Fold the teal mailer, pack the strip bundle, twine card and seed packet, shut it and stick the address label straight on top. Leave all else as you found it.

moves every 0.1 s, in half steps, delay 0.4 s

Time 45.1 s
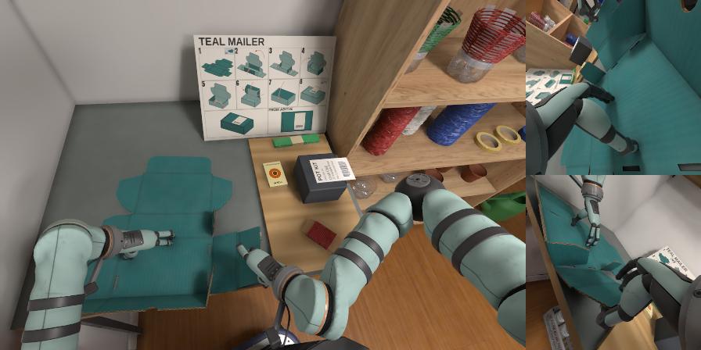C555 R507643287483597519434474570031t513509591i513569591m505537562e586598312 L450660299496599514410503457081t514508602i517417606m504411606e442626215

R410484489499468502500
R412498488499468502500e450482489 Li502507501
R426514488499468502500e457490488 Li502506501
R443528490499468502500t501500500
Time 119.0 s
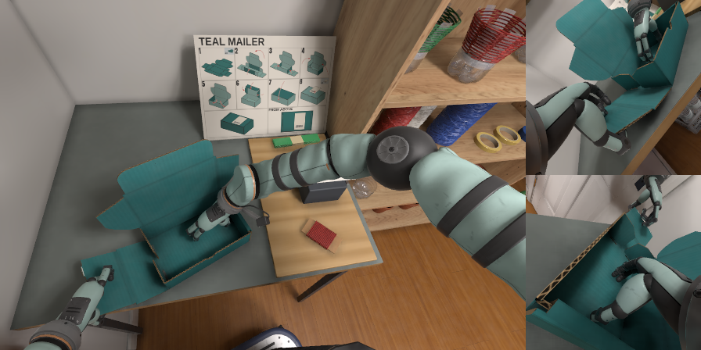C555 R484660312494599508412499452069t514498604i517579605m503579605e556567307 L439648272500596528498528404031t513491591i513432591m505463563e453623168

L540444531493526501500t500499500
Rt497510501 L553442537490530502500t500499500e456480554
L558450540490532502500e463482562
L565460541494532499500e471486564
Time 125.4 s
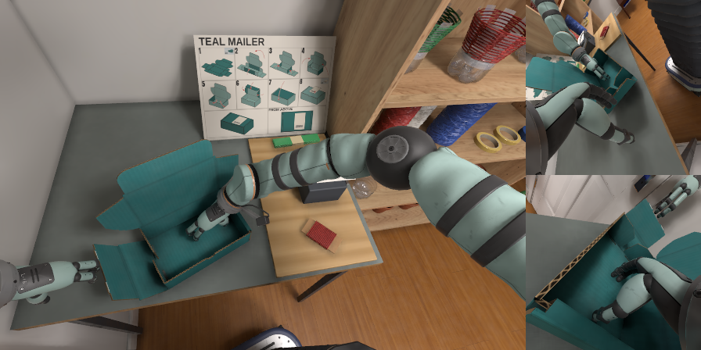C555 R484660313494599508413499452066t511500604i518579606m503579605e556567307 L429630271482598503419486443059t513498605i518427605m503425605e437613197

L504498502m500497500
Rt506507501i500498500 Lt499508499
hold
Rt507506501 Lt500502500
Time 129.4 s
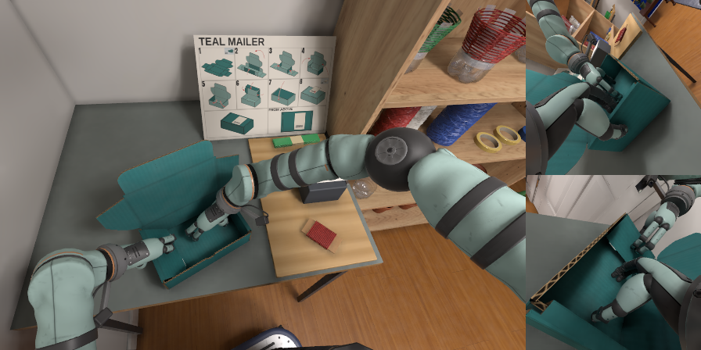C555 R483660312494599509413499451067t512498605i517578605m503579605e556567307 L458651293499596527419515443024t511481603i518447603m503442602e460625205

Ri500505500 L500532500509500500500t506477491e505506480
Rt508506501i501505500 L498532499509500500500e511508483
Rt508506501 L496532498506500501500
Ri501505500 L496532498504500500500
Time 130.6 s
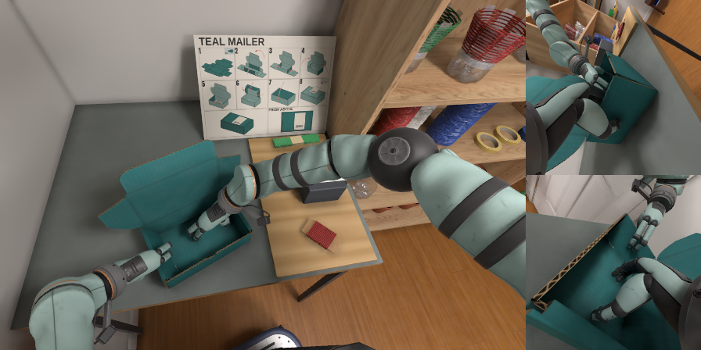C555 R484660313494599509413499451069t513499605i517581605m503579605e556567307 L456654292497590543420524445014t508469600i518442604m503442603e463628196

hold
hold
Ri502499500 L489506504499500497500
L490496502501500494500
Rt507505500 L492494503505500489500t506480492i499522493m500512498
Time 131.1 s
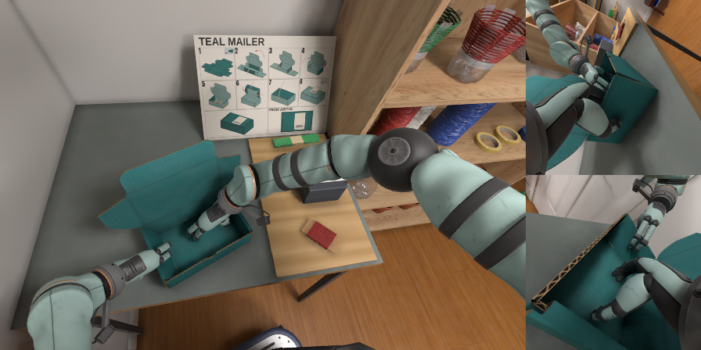C555 R484660313494599509413500451068t513499605i517581605m503579605e556567307 L456653292497590543420524445014t509469600i518442604m503442603e462628196

Rt506505500i501499500 L492492503508498488500
Ri501498500 L494492499506498492500t505478490i499522492
Rt504505501
Ri501497501m501500500
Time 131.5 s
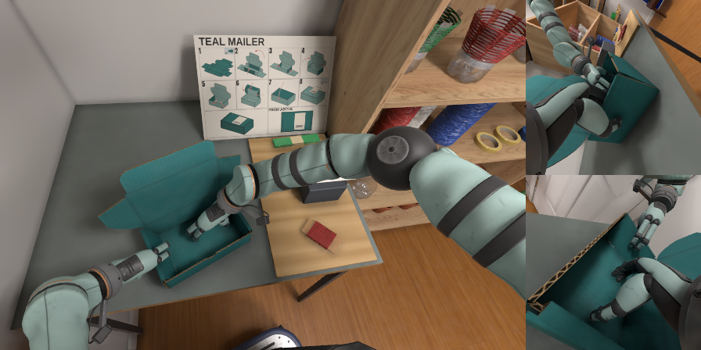C555 R484660313495599509413500451069t514498605i518581605m503579605e556567307 L455653292501590544420527446013t510468600i518443604m503442604e461627196

Rt503506501 Lm501511495
Rm501501501 L496496498
Ri500496501
Rt502506501 L498498499499500502500
L503504499492500512500
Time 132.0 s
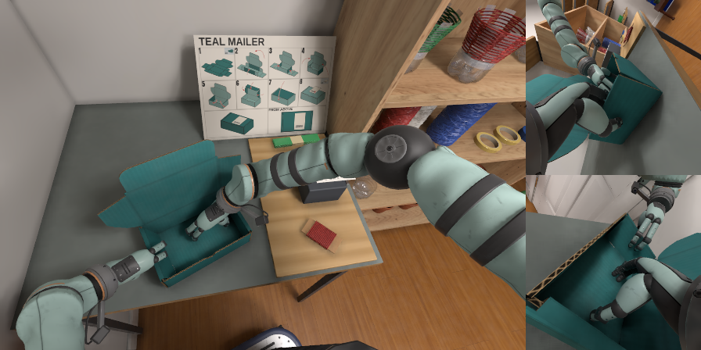C555 R483660313495599509413500452069t515498604i518581605m504579605e555567307 L455652292505588547422533446012t510469602i521445605m503444605e462628196

Ri501495501 L508512502484500523500
Rm500501500 L513520502480500528500
Rt502507501 L514528503478500527500t506476488i496520493m500510497e510500516
Rt502507501 L513534504477502529500
Ri501495501 L509534504478502527500
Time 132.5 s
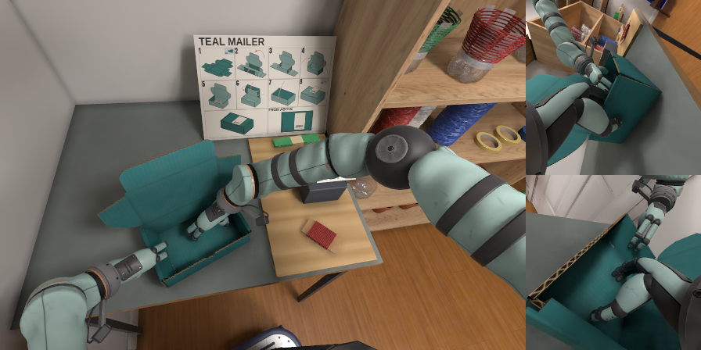C555 R483660313494599509412499452069t514498604i518580605m503579605e556567307 L455653292499590544421526445012t510469602i520445605m504444604e461627196

Rt502508501i502495501 L503532504488502512500
L497530501501502494500
L494526499510502480500
Rt503508501 L494522499513500473500
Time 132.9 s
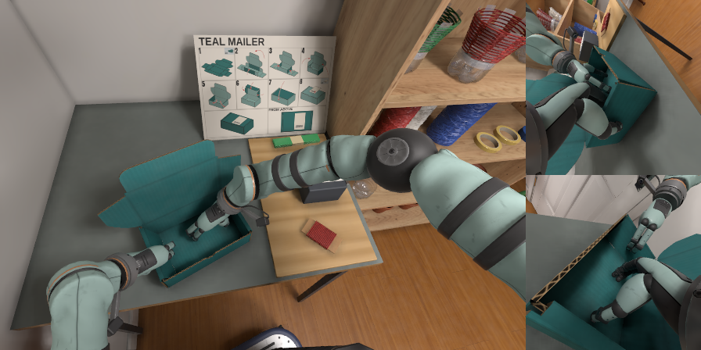C555 R484660312494599509412499452069t512498604i517580605m503579605e556568307 L457654292479593531418501443014t506475602i515448604m504447603e461627199

Ri503494501 L494518499513500473500
L494514499513500478500
Rt503508501 L497510501506500487500i502518492
Ri503494500 L500508504
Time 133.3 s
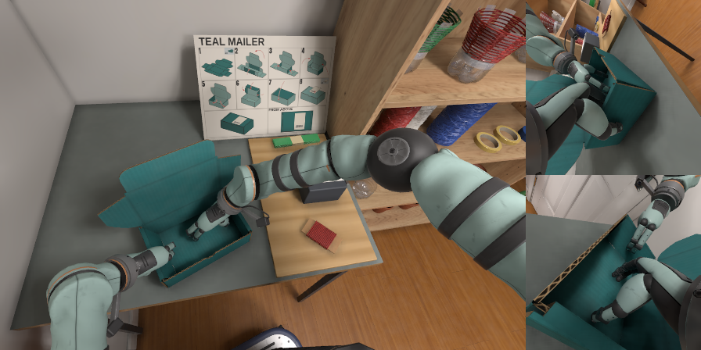C555 R484660312494599509412499452069t512498604i517580605m503580605e556567307 L457654292486592535418509443014t505475602i515448604m504448604e461627199

Rt503509501 L500508504
L501508503
hold
Ri502494501
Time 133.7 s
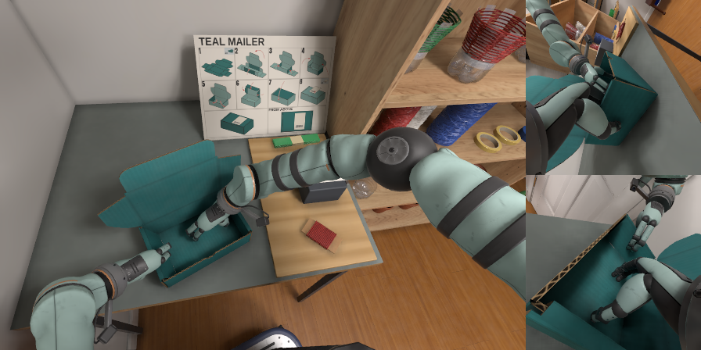C555 R484660312494599509412499452069t513498604i517580605m503580605e556567307 L456654292497590543421524444013t505472602i515447604m504446605e462627196

Rt502510501
hold
hold
hold
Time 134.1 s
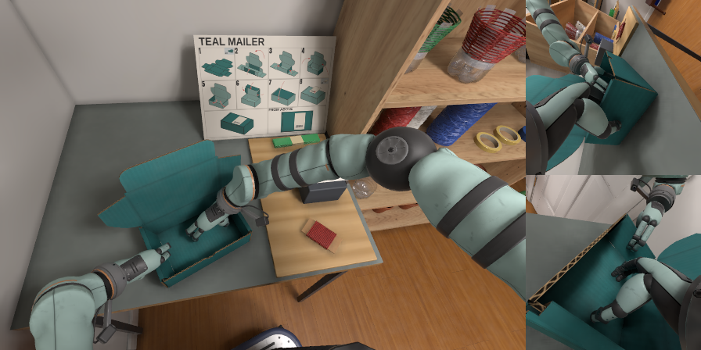C555 R483660312494599509412499452069t513498604i518580605m504580605e556567307 L456654292497590543421524444012t506472601i516448604m504447605e461627196

Rm500499500
Rt502511501i501494501
hold
hold
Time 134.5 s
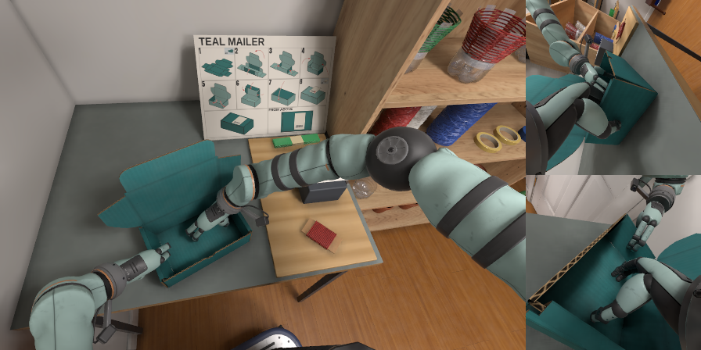C555 R483660312494599509412499452069t513498604i518580605m504580605e556567307 L456654292497590543421524444011t506471601i516448604m504447604e461627196

Rt501511501
hold
Rt501512501i501493502m500501500
hold
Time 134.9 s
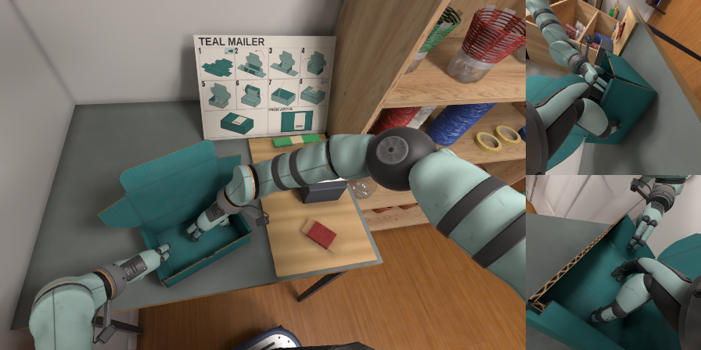C555 R483660312494599509412499452069t513498604i518580605m504579605e556567307 L456654292497590543421524444011t506471601i516448604m504447604e461627196

Lt509476489i501516494
Ri501493501
hold
hold
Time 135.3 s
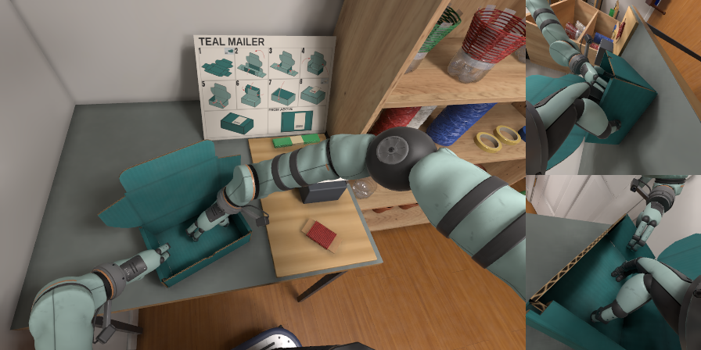C555 R484660312494599508412499452069t513498604i518580606m504579605e556567307 L456654292497590543421524444009t506471601i516449603m504448604e461627196

Rt501512501i501493500 L494500508501506498500
L486494511503510495500
L488492510505506489500
L495492506508502488500t504476489i499516493m500509497
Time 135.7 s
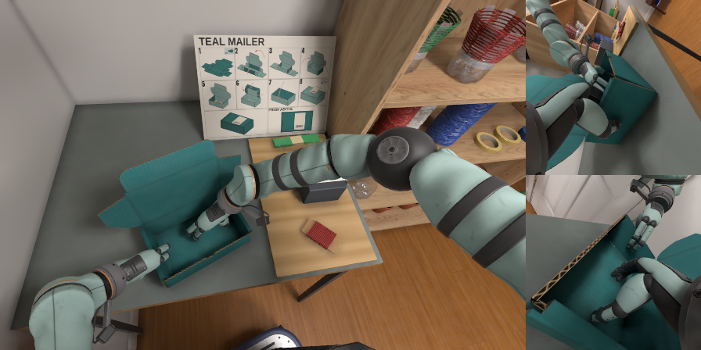C555 R484660312494599508412498452069t513498604i518579606m504580605e556567307 L456654292497590543421524444009t506470601i517450604m504448604e461627196

Rt501513501 L498492504506502492500
hold
Rm500499500 Lt504475488i496518492m500511496
hold
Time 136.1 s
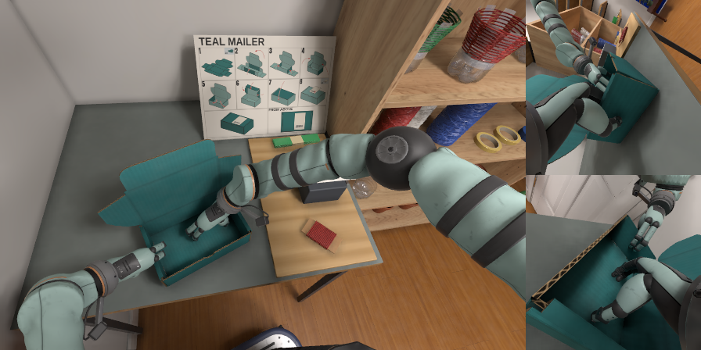C555 R483660313494599508412499452069t513498604i517579605m504580605e556567307 L454653293504589545420530448004t510467601i518452603m504450603e459626197

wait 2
L503516504493500510500t502477489i497516492m501509495e508504506
L503534504488500519500t501482492i497512494m501507496e513504511
Rt501513501 L503540504491500513500t505486494i497510495m500505497
Rt502513501 L502538505t506490497i498509496m499505498
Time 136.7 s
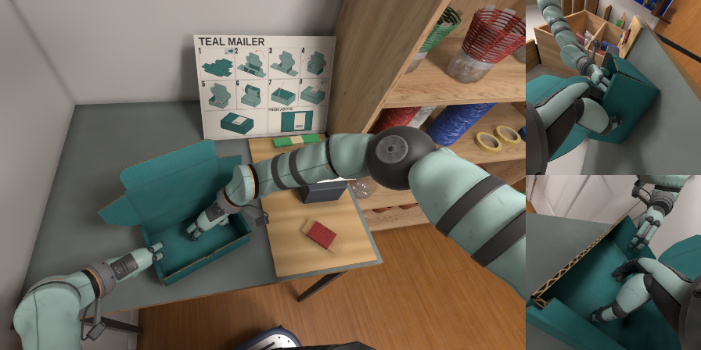C555 R483660313494599508412499452069t513498604i517580605m504579605e556567307 L454653293506588547420533449003t510468602i520453605m503450605e459626197

Rt503513501i503493501 Lt507492498i500508497m499504498
Rt504513501 L500518504t507493499i501507498m500503499
Lt506493498i500505498
Lt505493499m500502500
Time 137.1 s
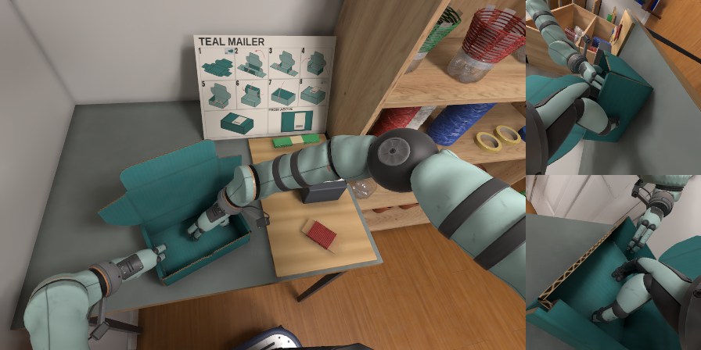C555 R484660312494599509412499452068t511499604i517579605m504579605e556568307 L454655293499590543418524448003t507466601i518451605m504450605e460627198

Lt504489497i500506498m500503499
Lt505480491i500513494m500506497
L501506503t506473486i499517492m501509496
Li498518492
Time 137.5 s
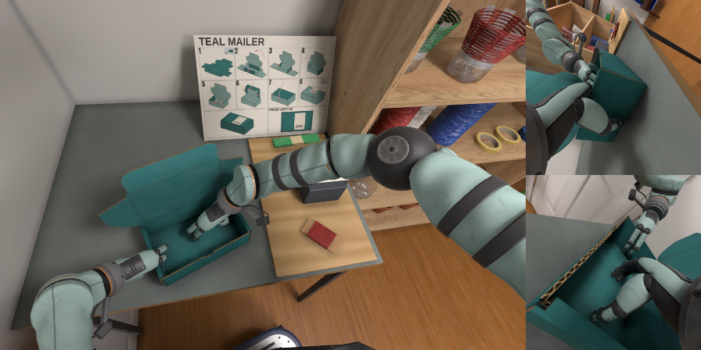C555 R484660313494599508412499452068t512499604i518579605m504579605e556567307 L454658293498590543418523448005t509468602i518452604m503450604e461627198

Ri501493501 Lt506473486m501510496
L502514501
L502522501i496518491
L502528501t508474486
L501532503
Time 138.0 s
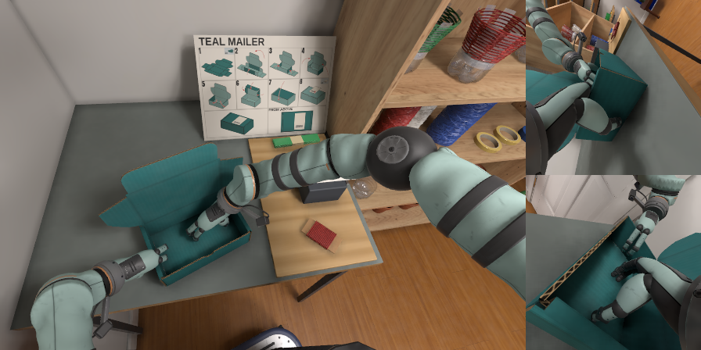C555 R484660313494599508412499452068t512499604i518579605m504579605e556567307 L454658293498591542418523448003t509467602i521453604m504451604e461627199

Rt504513501 L501532503
hold
hold
Rt505512502 L501530503497502501500
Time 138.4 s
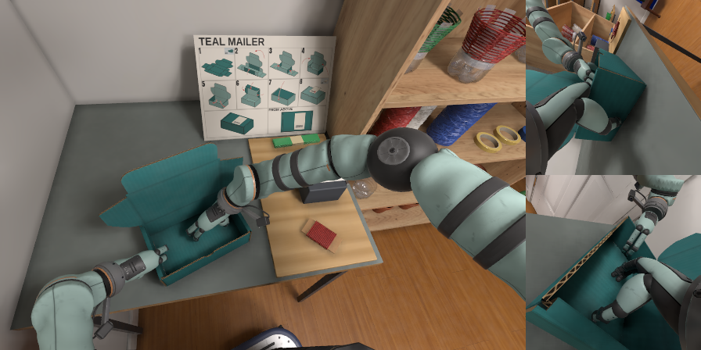C555 R484660312494599509412499452068t512499604i518579605m504579605e556568307 L454659293498590543418523447003t508467602i518453604m505451604e461627199

L501532503t508480491i499515493m499508496
Rt506512501 Lt507485494i499511495m499506497
Lt506489496i499509496m500505498
L501532503t506491498i498507498m500504499
Rt506511501 Lt506493499i499506498m500503499
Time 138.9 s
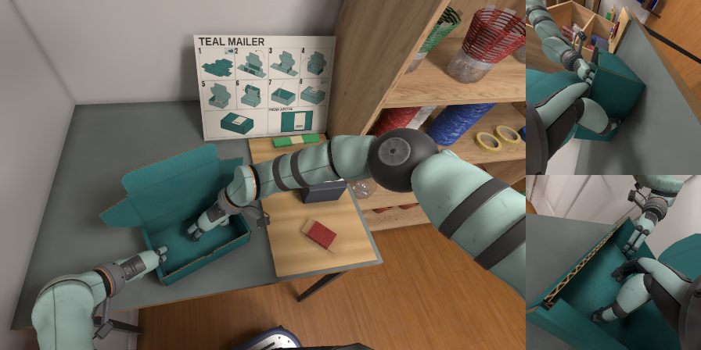C555 R484660312494599509412499452067t511499605i517579605m504579605e556568307 L454659293498591542418523447003t508467602i518453604m505451604e461627199

Lt506493499i499505498
Lt506494499i500504499
Rt507511501 Lm500502500
Lt505494499i500503499
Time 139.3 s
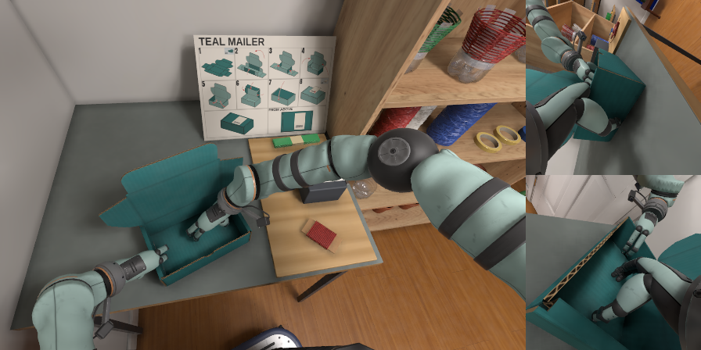C555 R484660312494599509412499452067t511499605i517579605m504579605e556568307 L454659293499591542418523447004t507468602i518452604m504451604e461627199

Rt507510501 Lt505494499m500501500
Lt505486495i500508497m500504498
Lt507476489i499515493m501508496
Lt507471485i499518491m501510495
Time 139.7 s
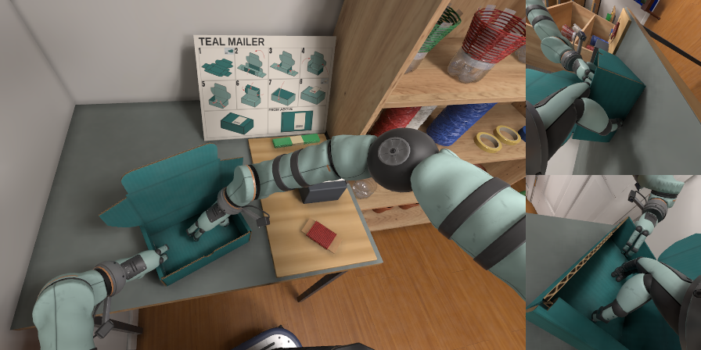C555 R484660312494599509412499452067t512499605i518579605m504579605e556567307 L455659293500591541418523448005t509470603i518453604m503451605e461627199

Lt507471484i499519490
L498524504t508471485
Rt507509501 L499514502m500510495
L499504502
Rt507509501i502494501 L499498502
L501496503
R504520496
Ri500494501
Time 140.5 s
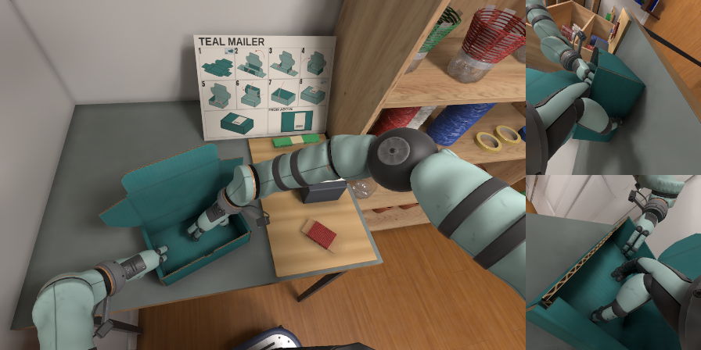C555 R484660312494599509412499452067t512499605i518579605m504579605e556567307 L454659293499591541418523447003t509468603i518453604m504452604e460627199

Ri500494500
hold
Ri500495500 Lt503484494i499510496m500505498
R504518496t505509501i499495501 Lt500501500i500501500m500501500
R506516496 L500494500i500499500m500499500
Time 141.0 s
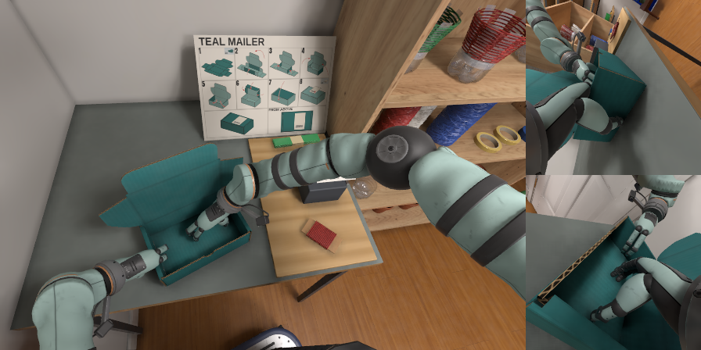C555 R483660313494599508413499451068t513499605i519579606m504579605e556567307 L454659293499591541418522448003t510469603i518453604m504452605e460627199

R505512498 L500492500t500501500i500499500m500498500
R504486496 L500468500t500501499i500498499m500498499
R505446494 L500428500t500502500i500498500m500497500
R505408494t499499500i500501500 L501404494502496501500t501509500i500490500m500492500e475490497
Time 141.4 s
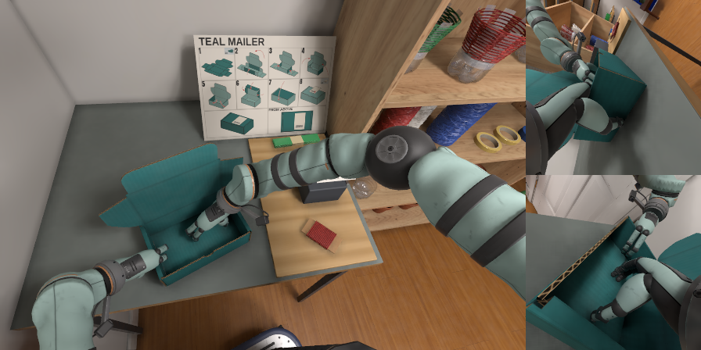C555 R483660313494599508413499451068t513499605i518579605m504579605e556567307 L454659293499591542418523448006t510471604i519452605m503451605e460627199

R506394492t496494499i500504499 L501400480502492501500t502514501i499485501m500488501e478492489
R514398494499504502500t495493499i500505499 L495408464504484500500t502511501i499488501m500490500e484496474
R525408503497512501500 L489420450506472501500e495502455
R538430514497522501500 L486428442508466502500e506506447
